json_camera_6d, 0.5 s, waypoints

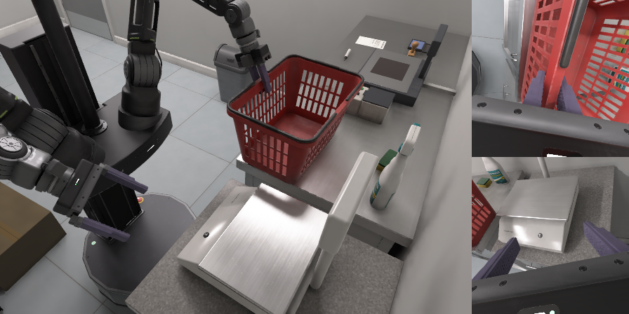R -229 120 704, 81 46 38, -14 76 -63, 110. L 100 -236 1103, 37 82 44, 72 5 -69, 21. Camera 807, 0 -71 -71
{"right": {"position": [-0.229, 0.120, 0.704], "rotation": [0.576, -0.455, -0.679, -0.139, 0.764, -0.630], "gripper": 0.110}, "left": {"position": [0.100, -0.236, 1.103], "rotation": [0.590, -0.573, 0.569, 0.719, 0.052, -0.693], "gripper": 0.021}}

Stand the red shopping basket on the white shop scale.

{"right": {"position": [-0.229, 0.120, 0.704], "rotation": [0.576, -0.455, -0.679, -0.139, 0.764, -0.630], "gripper": 0.110}, "left": {"position": [0.100, -0.271, 1.069], "rotation": [0.590, -0.573, 0.568, 0.718, 0.052, -0.694], "gripper": 0.000}}
